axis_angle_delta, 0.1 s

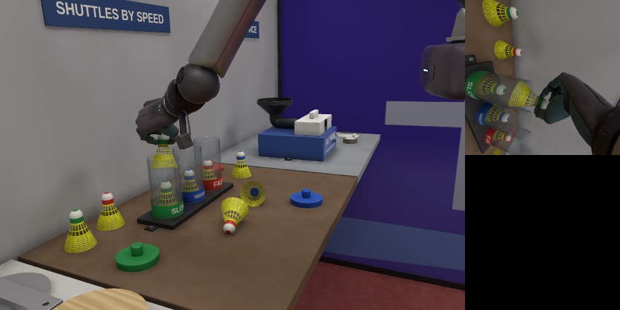R 696 55 989, 25 -74 -62, 95 32 0, 12, tips 15 26 124, 15 64 125, 7 44 69, -10 41 61, -22 40 56. Base. Camera 229 798 1172, 35 -90 -25, -93 -36 -4

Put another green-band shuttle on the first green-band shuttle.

position: -0.5 1.3 -1.8; rotation: 0.95 0.30 0.00 6.5; gripper: 0.0; thumb: 0.0 0.5 -0.1; index: 0.0 -0.4 -0.1; middle: 0.0 0.0 0.0; ring: 0.0 0.0 0.0; little: 0.0 -0.1 0.0
base: 0.0 0.0 0.0
